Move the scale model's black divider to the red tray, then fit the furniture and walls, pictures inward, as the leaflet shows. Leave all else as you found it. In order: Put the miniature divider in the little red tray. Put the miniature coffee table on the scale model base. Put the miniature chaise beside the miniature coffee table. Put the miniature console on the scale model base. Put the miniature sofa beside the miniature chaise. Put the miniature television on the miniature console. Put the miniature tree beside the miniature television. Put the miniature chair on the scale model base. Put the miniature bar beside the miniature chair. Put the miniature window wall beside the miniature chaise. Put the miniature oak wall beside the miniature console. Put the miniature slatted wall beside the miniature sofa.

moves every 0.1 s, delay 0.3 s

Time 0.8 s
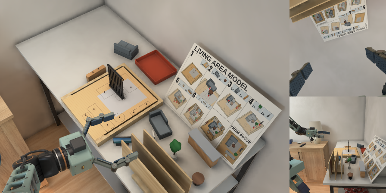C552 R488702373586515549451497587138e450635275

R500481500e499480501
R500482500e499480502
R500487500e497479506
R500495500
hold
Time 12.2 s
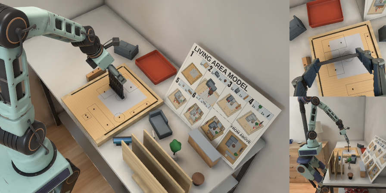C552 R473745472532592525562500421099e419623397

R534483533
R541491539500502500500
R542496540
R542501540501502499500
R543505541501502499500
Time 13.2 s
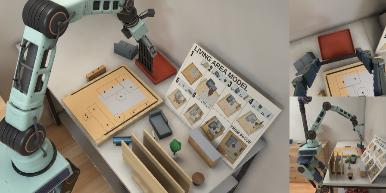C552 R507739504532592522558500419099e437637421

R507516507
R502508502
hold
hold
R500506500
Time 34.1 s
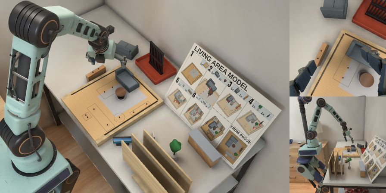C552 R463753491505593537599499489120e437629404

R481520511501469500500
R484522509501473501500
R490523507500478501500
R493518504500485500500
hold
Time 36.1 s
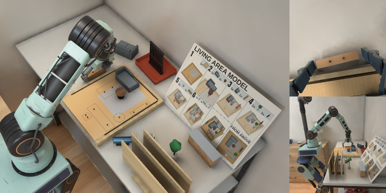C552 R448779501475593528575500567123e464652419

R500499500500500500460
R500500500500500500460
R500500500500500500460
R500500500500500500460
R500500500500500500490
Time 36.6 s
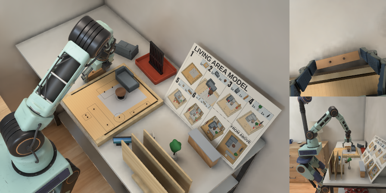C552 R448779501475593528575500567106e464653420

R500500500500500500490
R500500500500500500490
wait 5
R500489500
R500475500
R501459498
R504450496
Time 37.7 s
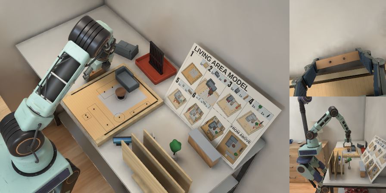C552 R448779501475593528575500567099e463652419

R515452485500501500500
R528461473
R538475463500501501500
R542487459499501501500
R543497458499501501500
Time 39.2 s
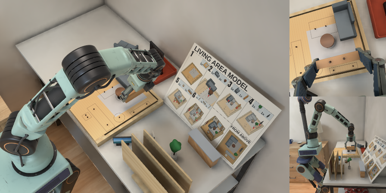C552 R496762453476593529578500562099e471645377

R500502500
hold
hold
R500503499
R500506499
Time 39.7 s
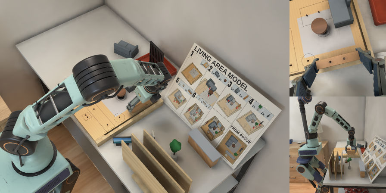C552 R499768450477593529579500562099e473647377

R500507500
R500505500
R500504500
R500504500
R500504500
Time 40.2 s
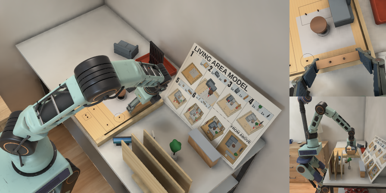C552 R499770450477593529579500562099e474648377

R500504499
hold
hold
hold
R500501500500500500513
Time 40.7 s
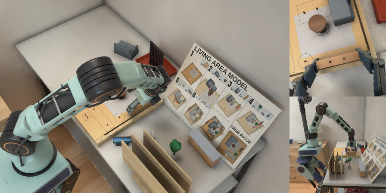C552 R499772450477593529579500562099e475649377

hold
hold
hold
R501493499
R503480497
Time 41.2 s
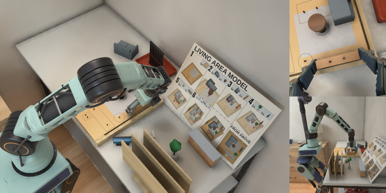C552 R499772450477593529579500562112e475649377

R503466500500499500495
R502454507500498500500
R499454522500496500485
R494465541500495501500
R489479555500494501485
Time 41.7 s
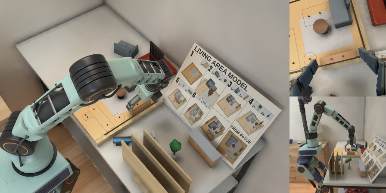C552 R500759450477593529578500563108e469643376

R487489561501493501500
R486495561501493501481
R486499561501493501500
R485502562501493501480
R486505560501493500500
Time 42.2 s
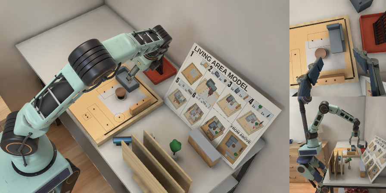C552 R495747478473593526570501571080e471647392

R485508560502493500482
R485510560502493500500
R485513559502494500485
R485517558501494500500
R486520549501495500492
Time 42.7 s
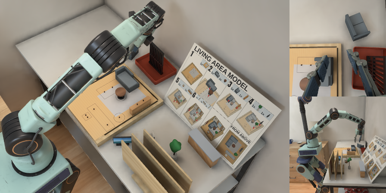C552 R487750511468592523559501581049e475663418

R488523537501497500500
R493518522502499500500
R498509509
R501501502501500499500
hold
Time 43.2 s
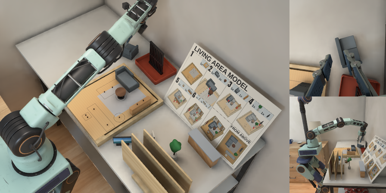C552 R480760534465591520552501585035e469684440

hold
R498514501
R496525502
R496524502
R498512501
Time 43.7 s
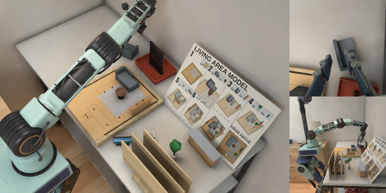C552 R480762534466592521552500585035e469685440

R500504501
hold
R500500500
R500500499500500500465
hold
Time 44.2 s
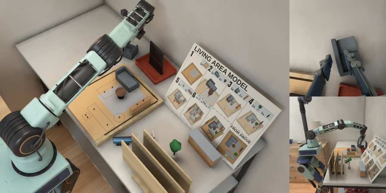C552 R479769535466592521552500585035e469688441

R500500500
hold
hold
hold
hold
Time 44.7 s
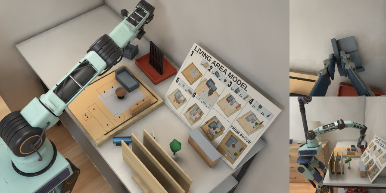C552 R479769535466592521552500585013e470688441

hold
R500489500500503500500
R499475499500507500500
R498461494500514500500
R496455488500520500500
R494455482500524500500
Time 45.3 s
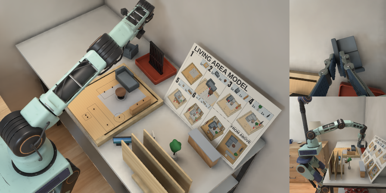C552 R479765535467592523556500583012e470683439

R492458479500526501500
R490462475500527501500
R489466472500528500500
R489470470499528500500
R488473469499528501500
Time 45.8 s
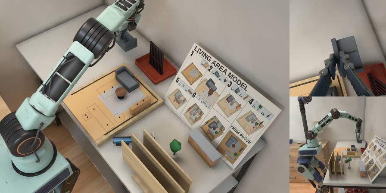C552 R475742525480591536587500549012e463652421

R488476468499528501500
R487479466499528500500
R486483465499528500500
R485488463499529500500
R485495461499529500500
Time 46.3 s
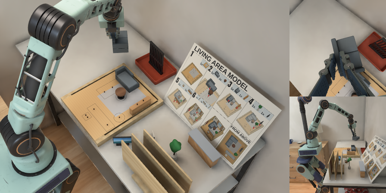C552 R469728508501591541600500497012e439630404

R484502460499528500500
R485514462499527501500
R487527467499527501500
R491540477499526500500
R495548485499524500500
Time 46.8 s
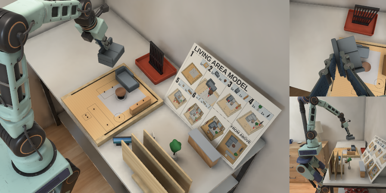C552 R460728487522591535585500447012e418622391

R497550493499516501500
R499546498500507501500
R499534499e513509524
R499521499
R500509500
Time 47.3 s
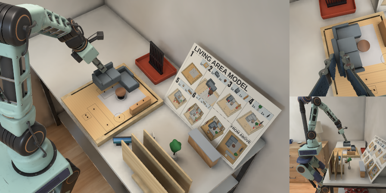C552 R458752480532592524562500422012e422625403

hold
hold
hold
hold
R503501501
R506503502
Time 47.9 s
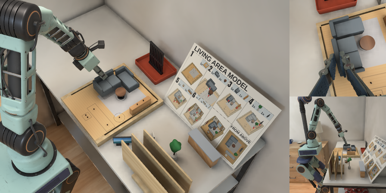C552 R458758480531592525562500421012e424627407

R506504502
R504503501
R502503500
R501504500500500499500
R500504500
R500503500
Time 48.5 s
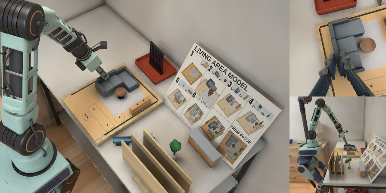C552 R460759481531592525562500421012e426628409

R500504500
R500504500
R500503500
hold
hold
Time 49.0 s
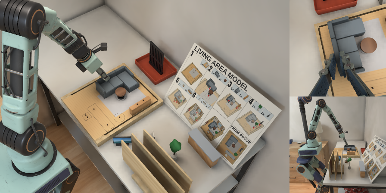C552 R460762481532592525562500421012e426629411

R500502500500500500515
hold
R500501500
hold
R499493499
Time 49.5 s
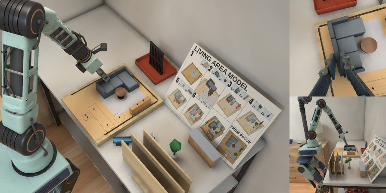C552 R460762481532591525562500421021e426629411

R497481497
R498474488498497502508
R504475474495492505500
R510480464494488506518
R512487460493486507500
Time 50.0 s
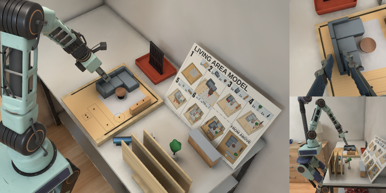C552 R460759480532591525562500421028e425627408

R513493458492484508517
R516498455490482508500
R517500452488480508518
R517502451487479507500
R518505450486479506519
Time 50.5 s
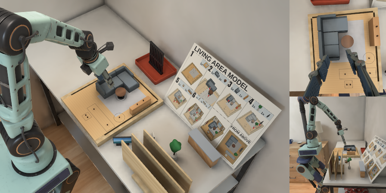C552 R465749460515597519580500439058e422623389

R518508450486479505500
R519511450485480504517
R519515450485481503500
R518520452486482501509
R515525460489484500500
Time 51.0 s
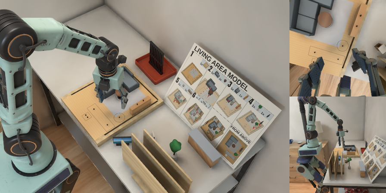C552 R474751433500600498597500475085e429624387

R510528472491488500500
R505520485494493499500
hold
R500501499
hold
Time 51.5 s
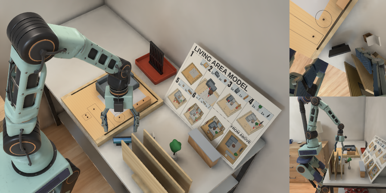C552 R481762414499598480600501501098e439627390

hold
hold
R500516498
R500530497
R501526498
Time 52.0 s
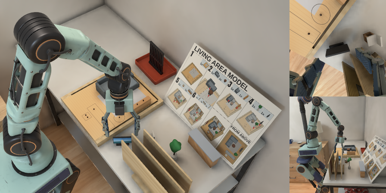C552 R481764412501597477600500503098e441628391

R500513499501499500500
R500505499
hold
hold
R500500500500500500460
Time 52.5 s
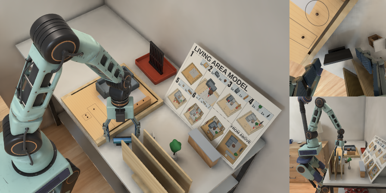C552 R481774411501597478600500504098e449632394

R500500500500500500460
R500500500500500500460
R500500500500500500460
R500500500500500500460
R500500500500500500490
